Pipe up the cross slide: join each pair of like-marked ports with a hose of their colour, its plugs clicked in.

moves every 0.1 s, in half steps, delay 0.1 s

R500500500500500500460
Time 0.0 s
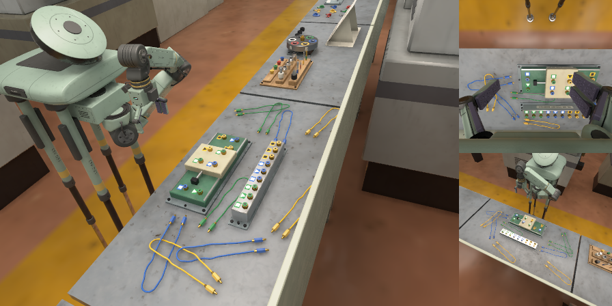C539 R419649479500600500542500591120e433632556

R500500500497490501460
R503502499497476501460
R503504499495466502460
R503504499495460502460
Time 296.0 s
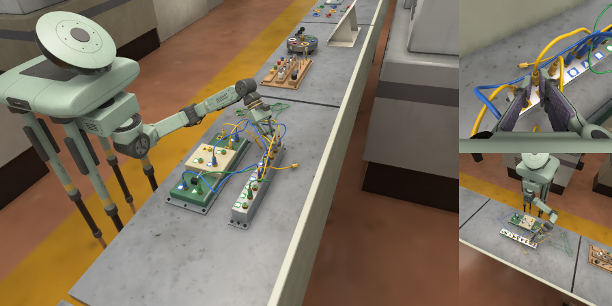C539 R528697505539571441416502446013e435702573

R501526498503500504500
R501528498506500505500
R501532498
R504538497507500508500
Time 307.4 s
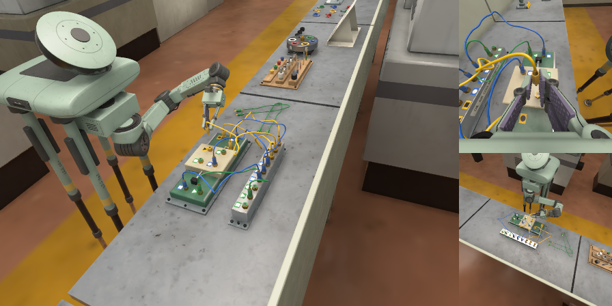C539 R463679510478554418404506529013e404692588

R500528500
R500510500500500500500
hold
hold
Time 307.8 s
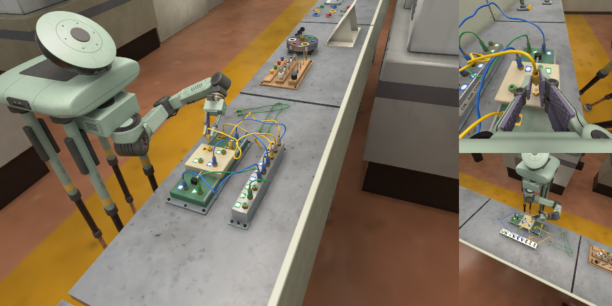C539 R463686510478551417404504528013e401697588

hold
hold
hold
R498518499496500500500
R499534497493500501500
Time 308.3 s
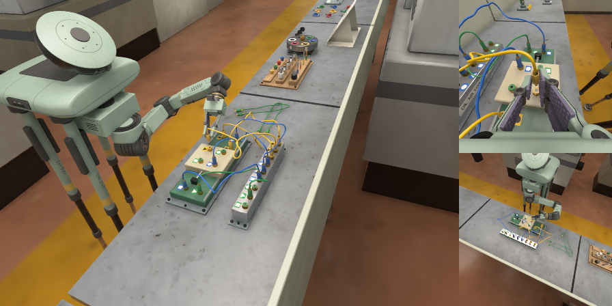C539 R463688510478550416404504528013e401698588

R501536498
R500526500
R499520502
R500520500
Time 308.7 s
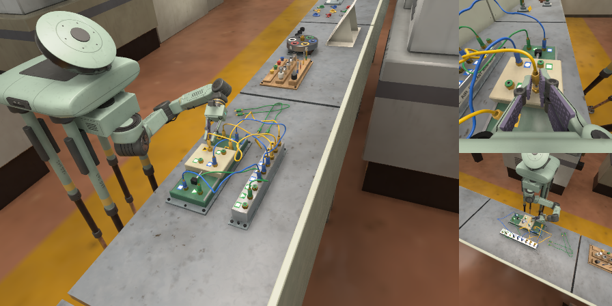C539 R463694510478548415404504528013e400704587

R500520500503500499500
R499522497
R499520497507500499500
R500524496510502498500
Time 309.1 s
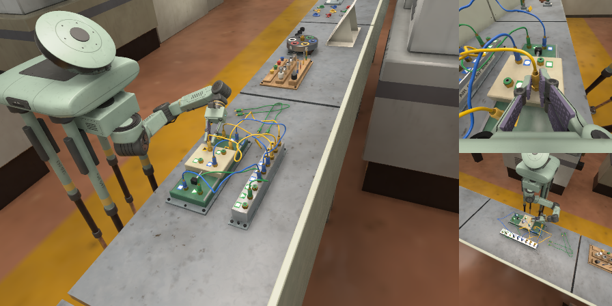C539 R463695510478547414404505527013e399706587

R500526496e499492502
R500528496512500499500
R500522496
hold
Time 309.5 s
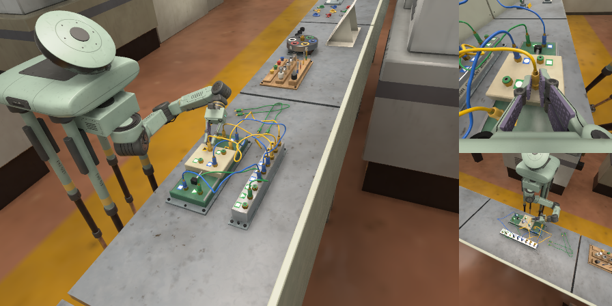C539 R463696510478549416404505528013e399705587

hold
R499512497504500500500
R500504500500500500500
R500500500
R500498500500500500511
